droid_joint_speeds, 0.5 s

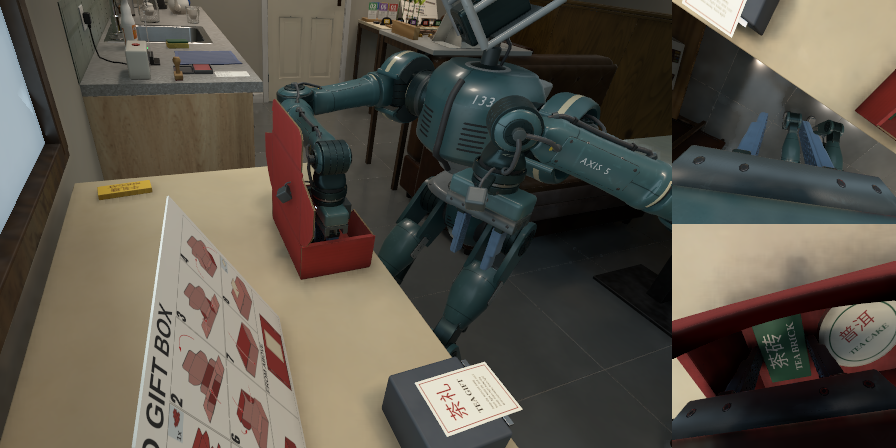R joints 85 15 -88 85 85 -90 91, 475 -12 820, 0 1 -100, -35 -94 -1, 61. L joints 98 59 -78 108 100 -106 52, 419 270 963, 0 0 -100, 0 -100 0, 45. Torso joints 281. Base. Camera 939 498 1334, -58 -60 -54, -75 65 8

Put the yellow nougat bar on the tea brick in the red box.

[0.14, 0.00, 0.13, 0.02, 0.13, -0.18, 0.01, 0.38, 0.00, 0.00, 0.00, 0.00, 0.00, 0.00, 0.00, 0.59, 0.000, 0.000, 0.000, 0.000]
